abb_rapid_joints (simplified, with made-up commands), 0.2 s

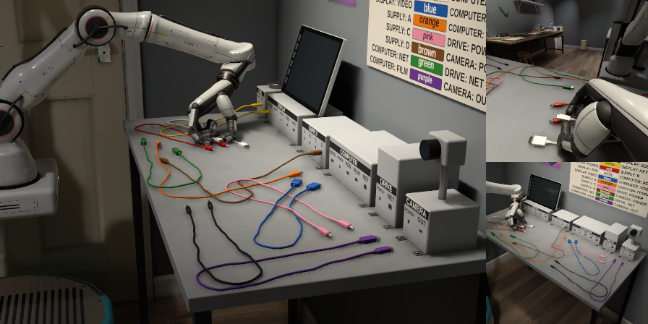R joints -1 42 68 -81 133 137, 620 -167 801, 9 -55 -83, -99 -14 -2, 5, tips 25 48 155, 25 86 157, 9 62 105, -14 57 93, -31 55 85. Torso joints 290. Base. Camera 262 -1905 1327, 23 92 -31, 97 -24 -1
MoveAbsJ [-0.8,42.1,68.3,-81.2,133.0,137.3], v10, fine, tool0;
g_MoveTo 5.0;
Set_thumb [24.6,47.8,154.8];
Set_index [25.0,86.3,157.0];
Set_middle [9.1,61.7,105.3];
Set_ring [-14.0,56.7,93.4];
Set_little [-30.6,55.3,84.5];
Set_torso [289.5];
Set_base [0.0,0.0,0.0];

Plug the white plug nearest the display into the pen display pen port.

MoveAbsJ [-0.8,42.1,68.3,-81.1,133.0,137.4], v10, fine, tool0;
g_MoveTo 0.1;
Set_thumb [24.8,52.6,154.8];
Set_index [25.9,81.6,156.9];
Set_middle [8.7,61.7,104.9];
Set_ring [-14.0,56.9,93.1];
Set_little [-30.5,55.6,84.3];
Set_base [0.1,0.1,0.0];
